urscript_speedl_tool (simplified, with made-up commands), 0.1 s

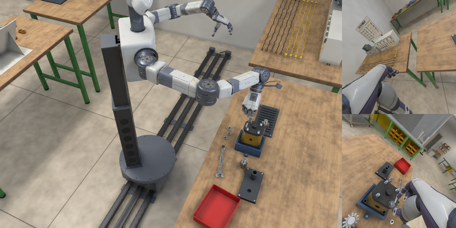R 384 1163 1069, 0 100 0, -42 0 -91, 13, tips 15 27 124, 15 67 125, 6 44 74, -10 40 66, -21 39 60. L 297 1074 1718, 0 100 0, -99 0 -17, 96, tips 15 12 123, 21 -106 124, 4 -106 125, -13 -107 122, -28 -104 102. Base. Camera 1372, -2 73 69, 100 3 0

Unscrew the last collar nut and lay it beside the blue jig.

right: speedl(in_tool([0.000, -0.001, 0.035, 0.00, 0.00, 0.00]), a=5)
right: rq_move(221)
right: set_thumb([0.000, 0.000, 0.000])
right: set_index([0.000, 0.000, 0.000])
right: set_middle([0.000, 0.000, 0.000])
right: set_ring([0.000, 0.000, 0.000])
right: set_little([0.000, 0.000, 0.000])
left: speedl(in_tool([0.000, 0.000, 0.000, 0.00, 0.00, 0.00]), a=5)
left: rq_move(0)
left: set_thumb([0.000, 0.000, 0.000])
left: set_index([0.000, 0.000, 0.000])
left: set_middle([0.000, 0.000, 0.000])
left: set_ring([0.000, 0.000, 0.000])
left: set_little([0.000, 0.000, 0.000])
set_base([0.000, 0.000, 0.00])
